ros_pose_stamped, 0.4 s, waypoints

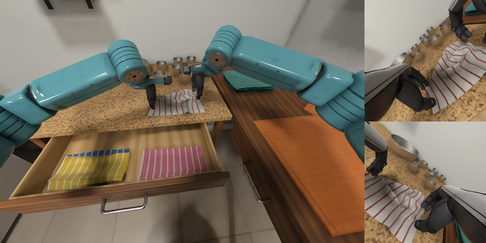R 690 -58 844, 1 4 -100, 99 14 2, 35, tips 15 22 125, 21 72 125, 4 72 125. L 653 116 825, 1 -2 -100, -99 -13 0, 33, tips 15 -23 124, 21 -71 125, 4 -71 125. Base. Head 0 47. Camera 255 0 1139, 68 0 -73, 0 -100 0
right_pose: {position: {x: 0.6898, y: -0.0584, z: 0.8444}, orientation: {x: -0.654, y: -0.756, z: -0.018, w: 0.009}}
right_gripper: {position: 0.0354}
right_thumb: {thumb_x: 0.0148, thumb_y: 0.0217, thumb_z: 0.1245}
right_index: {index_x: 0.0211, index_y: 0.0720, index_z: 0.1251}
right_middle: {middle_x: 0.0042, middle_y: 0.0723, middle_z: 0.1254}
left_pose: {position: {x: 0.6534, y: 0.1158, z: 0.8248}, orientation: {x: 0.750, y: -0.661, z: 0.009, w: 0.006}}
left_gripper: {position: 0.0331}
left_thumb: {thumb_x: 0.0152, thumb_y: -0.0230, thumb_z: 0.1245}
left_index: {index_x: 0.0209, index_y: -0.0710, index_z: 0.1254}
left_middle: {middle_x: 0.0040, middle_y: -0.0713, middle_z: 0.1252}
base: {forward: 0.0000, left: 0.0000, turn_left: 0.000}
head: {pan: 0.000, tilt: 0.819}

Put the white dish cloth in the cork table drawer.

right_pose: {position: {x: 0.6720, y: -0.0630, z: 0.8278}, orientation: {x: -0.660, y: -0.751, z: -0.008, w: 0.008}}
right_gripper: {position: 0.0403}
right_thumb: {thumb_x: 0.0149, thumb_y: 0.0192, thumb_z: 0.1245}
right_index: {index_x: 0.0211, index_y: 0.0750, index_z: 0.1251}
right_middle: {middle_x: 0.0042, middle_y: 0.0751, middle_z: 0.1254}
left_pose: {position: {x: 0.6409, y: 0.1148, z: 0.8141}, orientation: {x: 0.750, y: -0.661, z: 0.005, w: 0.006}}
left_gripper: {position: 0.0405}
left_thumb: {thumb_x: 0.0149, thumb_y: -0.0192, thumb_z: 0.1245}
left_index: {index_x: 0.0209, index_y: -0.0745, index_z: 0.1253}
left_middle: {middle_x: 0.0040, middle_y: -0.0748, middle_z: 0.1251}
base: {forward: -0.0001, left: 0.0000, turn_left: 0.000}
head: {pan: 0.000, tilt: 0.822}
